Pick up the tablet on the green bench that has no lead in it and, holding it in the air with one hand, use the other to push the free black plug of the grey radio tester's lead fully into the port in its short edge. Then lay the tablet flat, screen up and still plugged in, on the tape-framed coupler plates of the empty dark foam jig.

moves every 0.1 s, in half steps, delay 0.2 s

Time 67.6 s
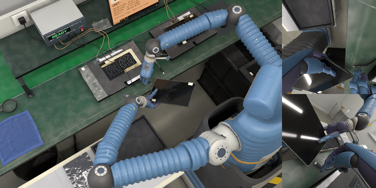C566 R528913461501600503465503407004t517528644i515559642m506534581r491531570e646837524 L539912441551524583461421547001t512464645i524448641m511447645r490441640e476826302

R502498500 L500496498
R502500500 L494496500
R502502500m500501501 L486500501
R502506500 L480504505
R500508502 L482508503502500496500
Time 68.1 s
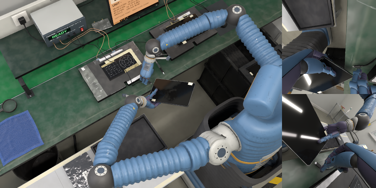C566 R528914461501600503465503407004t517528644i515559642m506534581r491531570e645838524 L539912441551525583461421547001t512464645i524448641m511447645r490441640e476826302

R500510502 L488510501
R502508500 L496510500500500498500
R504506500 L502506500
R504502500m500500502 L504508498
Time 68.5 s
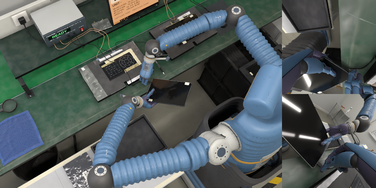C566 R527916462501600503465503407004t517528644i515559642m506535581r491531570e645839524 L535914442551523583460421546001t512464645i524448641m511447645r490441640e476828302

R502502500 L504512498
L504512498
Rt499497498
hold
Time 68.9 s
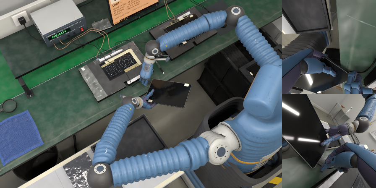C566 R527918462501600503465503407004t517528644i515559642m506534582r491531570e645840524 L535917442551523583461420546001t511464645i524449641m511447645r490440641e475828304

hold
R504496498498500500500t498494499
Rt498492499 L502496498
R502498500500500500500t498492499
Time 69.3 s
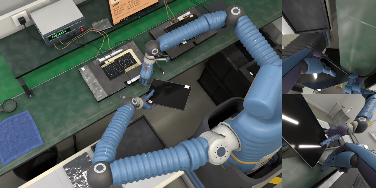C566 R527918462501600503465503407002t517530644i515559642m506535582r491531570e645840524 L535918442551523583461420546001t511465645i524449640m511447645r491439641e475828305

hold
Rt499496498
Rt500502498i500498500
Rt500505498i500495500
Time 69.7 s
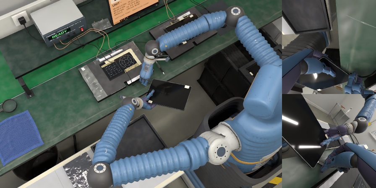C566 R527918462501600502465502407005t516527644i515559642m506534582r491531570e645841524 L535918442551523583461420546001t511465645i524449640m511447645r491439641e475828305

R500496500t499499498
Ri500495500
Rt499502498i500498499m500500499
Rt499510498i501491496m500500497r500500498
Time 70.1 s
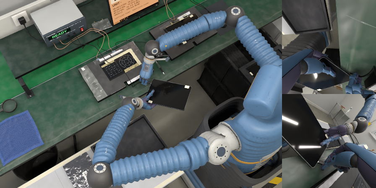C566 R527918462501600502465503407000t517534644i515556643m506535583r491531570e645841524 L535918442551523583461420546001t511465645i524449640m511447645r491439641e475828305

Rt500517497i502484493r500500496
Rt500520497i502481492m500500497
Rt501520497i502481492m500500497r500501496
Rm500500496r500501496
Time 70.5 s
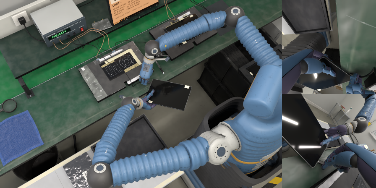C566 R527918462501600502465503406000t516537643i516554642m506536581r491532568e645841524 L535918442551523583461420546001t511465645i524449640m511447645r491439641e475828305

hold
Rm501500496r500501497
Rr500501497
L504492498
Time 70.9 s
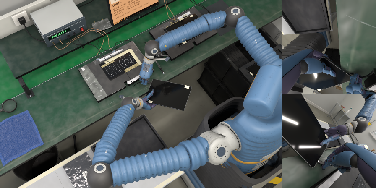C566 R527918462501600502465503406000t515537643i516553642m506536580r491533563e645841524 L535918442551523583461420546001t511465645i524449640m511447645r491439641e475828305

Rm500500496r500501497 L506484498e500508500
L510476496
R502490498498500496500t500517498i501485494r500502498 L516472495500498500500
R502486500496500492500t500511499i500490496m500500496 L518474495502498504500
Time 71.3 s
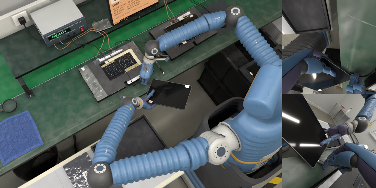C566 R527918462501600502465503406000t516537643i516553642m507537579r491534560e645841524 L535918442551523583461420546001t511464645i524449640m511447645r490440641e475828304

R498480502496498490500t500508499i500492497 L518470501504496506500
R498476502497498488500t500508499i501491497 L518466507506496508500
R496470504497498488500t500509499 L515466515506496510500
R492466506495498488500 L511468521506496510500
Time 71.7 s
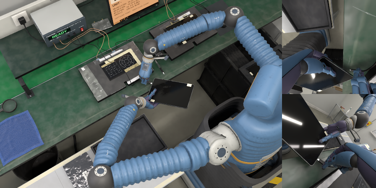C566 R527916462506600500465502406000t515537643i515553642m506537578r491536558e643840523 L538913442548524584463418544001t511464645i524449641m511447645r490440641e476826302

R490466510495498486500 L507472524506494510500
R488468509495498486500 L505476526506494508500e498464536
R483470511497498486500 L503478528504496508500e498462542
R481472513497498488500 L501478530506496510500e502460548
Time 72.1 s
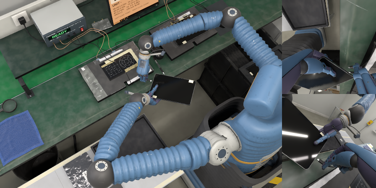C566 R525910463516599497467502406000t515537643i515554642m506537578r491536558e638839520 L539907446543524587470413539001t511464645i524449641m511447645r490440641e476818307

R479476513497498488500 L498480532506496510500e502458546
R481478515497498486500 L496482534506494508500e504458548
R481480513497498486500 L494484532506494508500e507452552
R483486511495498488500 L497488524506496510500e511450553
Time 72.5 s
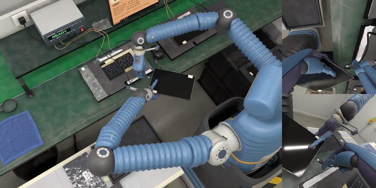C566 R522905466526596494469502405000t515537643i515554642m506537578r491536558e631838516 L539904453538524589477409535001t511464645i524449641m511447645r490440641e477805317

R488490509496498490500e465524474 L497492518504496508500e514454551
R494492506498498492500e471528479 L497492514504496506500e512466541
R498494502 Le503494518
Le490522496
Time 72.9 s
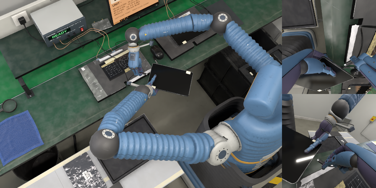C566 R518902468535593491470502405000t515537643i515554642m506537578r491536558e624839510 L536902459533523591483406530001t511464645i524449641m511447645r490440641e481789330

R502496498500500500500 L506496498e483538485
Le483538483
Le483540485
Le481542481
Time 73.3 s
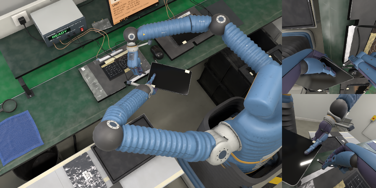C566 R518901469537592491471502404000t515537643i515554642m506537578r491536558e623841509 L535901460532523592485405529001t511464645i524449641m511447645r490440641e484783335

Le483538483
Le483538485
R504494500 Le483540485
Le481542481
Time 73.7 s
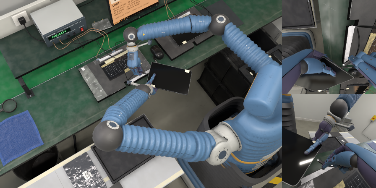C566 R518902469537592491471502404000t515537643i515554642m506537578r491536558e623841510 L535901460532523592485406529001t511464645i524449641m511447645r490440641e484783335

Le481542481
Le483538485
Le485536487
Le483538485
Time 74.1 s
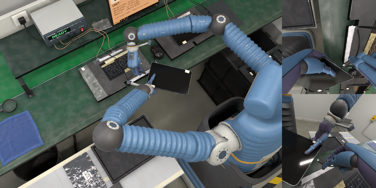C566 R518901469537592491471502404000t515537643i515554642m506537578r491536558e623841510 L535901460532523592485406529001t511464645i524449641m511447645r490440641e484784334

Le481542481
R502494500498500502500 Le483538483
R506494500496498506500 Le483538485
R510492500492496510500 Le483540485
